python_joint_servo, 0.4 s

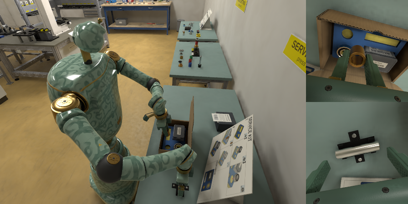R joints 86 41 -101 76 111 -84 62, 545 -284 66, 0 1 -100, 2 100 1, 110. L joints 65 2 -70 93 94 -133 126, 449 -47 136, 24 1 -97, 0 100 1, 29. Torso joints 358. Base. Camera 503 -679 853, -15 77 -62, 99 17 -4
right.servo_j([1.499, 0.714, -1.755, 1.328, 1.941, -1.472, 1.077])
right.gripper.move(0.110)
left.servo_j([1.138, 0.031, -1.229, 1.629, 1.636, -2.327, 2.203])
left.gripper.move(0.029)
torso.move(0.358)
base.move(0.000, 0.000, 0.000)

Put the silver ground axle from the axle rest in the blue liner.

right.servo_j([1.501, 0.717, -1.757, 1.337, 1.932, -1.468, 1.084])
left.servo_j([1.078, -0.060, -1.235, 1.459, 1.435, -2.173, 2.033])
left.gripper.move(0.000)
